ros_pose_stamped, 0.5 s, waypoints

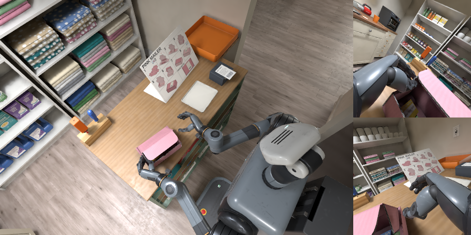R 497 -121 996, 74 39 -54, 57 -80 20, 54, tips 17 11 124, 27 82 125, 6 82 125, -16 82 121. L 540 140 976, 76 -59 -28, -63 -78 -6, 0, tips 17 -40 123, 24 -56 125, 6 -55 124, -13 -49 120. Base. Camera 181 250 1970, 32 -35 -88, -80 -59 -6
right_pose: {position: {x: 0.4973, y: -0.1215, z: 0.9955}, orientation: {x: -0.821, y: -0.312, z: -0.474, w: 0.059}}
right_gripper: {position: 0.0541}
right_thumb: {thumb_x: 0.0170, thumb_y: 0.0113, thumb_z: 0.1238}
right_index: {index_x: 0.0267, index_y: 0.0820, index_z: 0.1250}
right_middle: {middle_x: 0.0056, middle_y: 0.0820, middle_z: 0.1246}
right_ring: {ring_x: -0.0157, ring_y: 0.0817, ring_z: 0.1211}
left_pose: {position: {x: 0.5395, y: 0.1397, z: 0.9756}, orientation: {x: 0.749, y: -0.284, z: 0.572, w: 0.178}}
left_gripper: {position: 0.0000}
left_thumb: {thumb_x: 0.0172, thumb_y: -0.0397, thumb_z: 0.1234}
left_index: {index_x: 0.0243, index_y: -0.0559, index_z: 0.1253}
left_middle: {middle_x: 0.0056, middle_y: -0.0548, middle_z: 0.1238}
left_ring: {ring_x: -0.0128, ring_y: -0.0491, ring_z: 0.1200}
base: {forward: 0.0000, left: 0.0000, turn_left: 0.000}

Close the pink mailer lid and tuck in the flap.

right_pose: {position: {x: 0.5487, y: -0.1033, z: 1.0402}, orientation: {x: -0.831, y: -0.438, z: -0.338, w: 0.055}}
right_gripper: {position: 0.0547}
right_thumb: {thumb_x: 0.0171, thumb_y: 0.0113, thumb_z: 0.1238}
right_index: {index_x: 0.0270, index_y: 0.0819, index_z: 0.1250}
right_middle: {middle_x: 0.0056, middle_y: 0.0825, middle_z: 0.1248}
right_ring: {ring_x: -0.0158, ring_y: 0.0818, ring_z: 0.1211}
left_pose: {position: {x: 0.5402, y: 0.1395, z: 0.9714}, orientation: {x: 0.751, y: -0.287, z: 0.567, w: 0.179}}
left_thumb: {thumb_x: 0.0196, thumb_y: -0.0582, thumb_z: 0.1160}
left_index: {index_x: 0.0233, index_y: -0.0409, index_z: 0.1193}
left_middle: {middle_x: 0.0056, middle_y: -0.0528, middle_z: 0.1229}
left_ring: {ring_x: -0.0127, ring_y: -0.0479, ring_z: 0.1194}
